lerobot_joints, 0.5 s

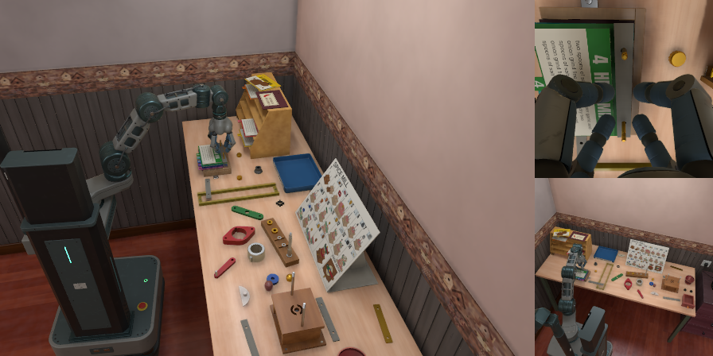R joints 58 15 33 64 1 82 55, 279 -586 89, 0 -1 -100, -62 -78 1, 37, tips 0 -28 157, 28 0 157, 0 28 157, -28 0 157. Torso joints 439. Base. Camera -1381 -583 1184, 79 -10 -61, -12 -99 1
{"j1.pos": 58.5, "j2.pos": 14.8, "j3.pos": 33.0, "j4.pos": 64.4, "j5.pos": 0.6, "j6.pos": 82.2, "j7.pos": 54.7, "grip.pos": 23, "thumb_x.pos": 0.0, "thumb_y.pos": -27.9, "thumb_z.pos": 157.4, "index_x.pos": 28.3, "index_y.pos": 0.0, "index_z.pos": 157.4, "middle_x.pos": 0.0, "middle_y.pos": 28.2, "middle_z.pos": 157.5, "ring_x.pos": -28.3, "ring_y.pos": 0.0, "ring_z.pos": 157.4, "t1.pos": 439.4, "forward.pos": 0.0, "left.pos": 0.0, "turn_left.pos": 0.0}

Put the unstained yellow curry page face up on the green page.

{"j1.pos": 67.0, "j2.pos": 10.9, "j3.pos": 28.2, "j4.pos": 63.1, "j5.pos": -25.4, "j6.pos": 82.3, "j7.pos": 83.5, "grip.pos": 24, "thumb_x.pos": 0.0, "thumb_y.pos": -28.0, "thumb_z.pos": 157.4, "index_x.pos": 28.7, "index_y.pos": 0.0, "index_z.pos": 157.3, "middle_x.pos": 0.0, "middle_y.pos": 28.9, "middle_z.pos": 157.5, "ring_x.pos": -28.9, "ring_y.pos": 0.0, "ring_z.pos": 157.3, "t1.pos": 439.8, "forward.pos": -0.2, "left.pos": 0.0, "turn_left.pos": 0.0}
